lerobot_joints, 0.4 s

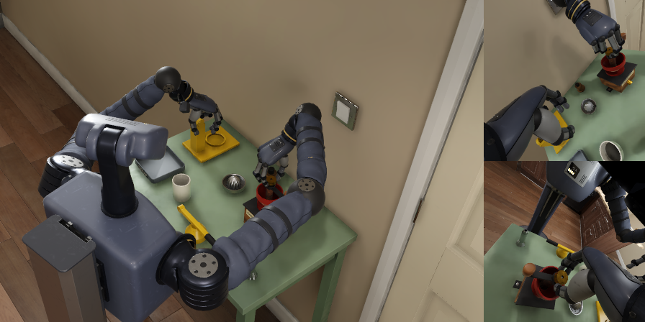R joints 93 10 -92 46 127 -106 -111, 560 -58 202, 0 0 -100, -89 46 0, 25, tips 17 26 124, 24 66 126, 6 66 125, -10 43 56, -22 42 51. L joints 58 38 -30 109 62 -97 14, 549 188 257, 0 0 -100, -85 52 0, 35, tips 15 -22 124, 24 -72 125, 6 -72 125, -10 -40 66, -21 -39 59. Torso joints 676. Base. Camera -521 -722 1449, 59 42 -68, 62 -78 5
{"right_j1.pos": 93.1, "right_j2.pos": 9.9, "right_j3.pos": -92.5, "right_j4.pos": 46.4, "right_j5.pos": 127.5, "right_j6.pos": -105.9, "right_j7.pos": -111.1, "right_grip.pos": 26, "right_thumb_x.pos": 17.2, "right_thumb_y.pos": 26.3, "right_thumb_z.pos": 124.4, "right_index_x.pos": 24.3, "right_index_y.pos": 66.4, "right_index_z.pos": 125.8, "right_middle_x.pos": 6.2, "right_middle_y.pos": 66.3, "right_middle_z.pos": 125.2, "right_ring_x.pos": -10.5, "right_ring_y.pos": 43.2, "right_ring_z.pos": 55.8, "right_little_x.pos": -22.0, "right_little_y.pos": 41.8, "right_little_z.pos": 50.8, "left_j1.pos": 57.5, "left_j2.pos": 38.1, "left_j3.pos": -29.8, "left_j4.pos": 108.7, "left_j5.pos": 61.6, "left_j6.pos": -96.8, "left_j7.pos": 13.9, "left_grip.pos": 36, "left_thumb_x.pos": 15.1, "left_thumb_y.pos": -22.1, "left_thumb_z.pos": 124.1, "left_index_x.pos": 23.7, "left_index_y.pos": -71.6, "left_index_z.pos": 125.3, "left_middle_x.pos": 5.9, "left_middle_y.pos": -71.9, "left_middle_z.pos": 125.1, "left_ring_x.pos": -10.2, "left_ring_y.pos": -40.2, "left_ring_z.pos": 66.1, "left_little_x.pos": -21.1, "left_little_y.pos": -38.9, "left_little_z.pos": 59.4, "t1.pos": 675.8, "forward.pos": 0.0, "left.pos": 0.0, "turn_left.pos": 0.0}

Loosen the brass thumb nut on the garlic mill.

{"right_j1.pos": 96.5, "right_j2.pos": 29.0, "right_j3.pos": -96.7, "right_j4.pos": 75.8, "right_j5.pos": 128.2, "right_j6.pos": -68.3, "right_j7.pos": -61.9, "right_grip.pos": 36, "right_thumb_x.pos": 15.2, "right_thumb_y.pos": 22.3, "right_thumb_z.pos": 124.4, "right_index_x.pos": 23.3, "right_index_y.pos": 72.0, "right_index_z.pos": 125.8, "right_middle_x.pos": 6.2, "right_middle_y.pos": 70.3, "right_middle_z.pos": 125.1, "right_ring_x.pos": -10.5, "right_ring_y.pos": 41.4, "right_ring_z.pos": 61.1, "right_little_x.pos": -21.5, "right_little_y.pos": 40.2, "right_little_z.pos": 55.5, "left_j1.pos": 57.6, "left_j2.pos": 38.1, "left_j3.pos": -29.7, "left_j4.pos": 108.6, "left_j5.pos": 61.7, "left_j6.pos": -96.9, "left_j7.pos": 13.9, "left_grip.pos": 36, "left_thumb_x.pos": 15.2, "left_thumb_y.pos": -22.7, "left_thumb_z.pos": 124.2, "left_index_x.pos": 23.6, "left_index_y.pos": -71.7, "left_index_z.pos": 125.2, "left_middle_x.pos": 5.8, "left_middle_y.pos": -72.0, "left_middle_z.pos": 125.0, "left_ring_x.pos": -10.3, "left_ring_y.pos": -40.3, "left_ring_z.pos": 65.4, "left_little_x.pos": -20.7, "left_little_y.pos": -38.9, "left_little_z.pos": 59.5, "t1.pos": 674.2, "forward.pos": 0.0, "left.pos": 0.0, "turn_left.pos": 0.0}
